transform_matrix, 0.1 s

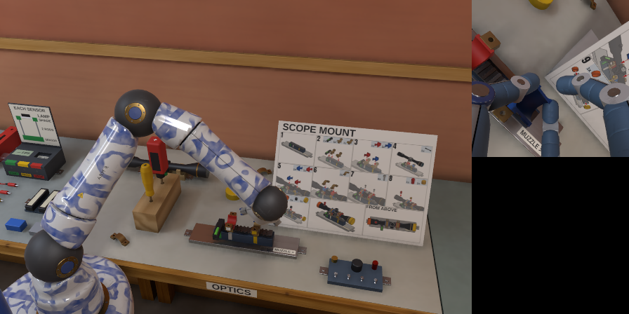R 402 -374 120, 70 18 -69, 35 -93 12, 22, tips 0 -21 146, 13 8 144, -18 11 147. Base. Camera -489 -524 915, 80 20 -57, 22 -98 -3
matrix: 0.616 0.352 0.705 0.402 0.324 -0.929 0.180 -0.374 0.718 0.118 -0.686 0.120; gripper: 0.022; thumb: 0.000 -0.021 0.146; index: 0.013 0.008 0.144; middle: -0.018 0.011 0.147
base: 0.000 0.000 0.000

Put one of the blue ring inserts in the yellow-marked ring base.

matrix: 0.616 0.360 0.701 0.403 0.324 -0.926 0.191 -0.373 0.718 0.110 -0.687 0.114; gripper: 0.007; thumb: 0.000 -0.017 0.145; middle: -0.014 0.005 0.145
